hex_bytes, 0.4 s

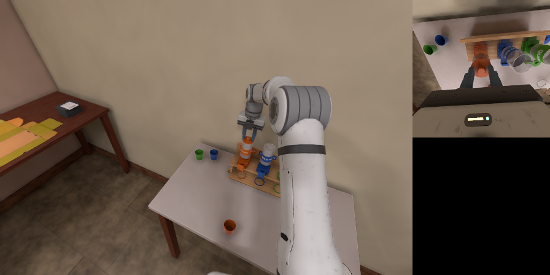R 197 566 664, 0 100 -1, 89 -1 -45, 32. Base. Camera 856, 0 65 76, 100 0 0

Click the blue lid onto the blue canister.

8179F76458008008009E6800800800
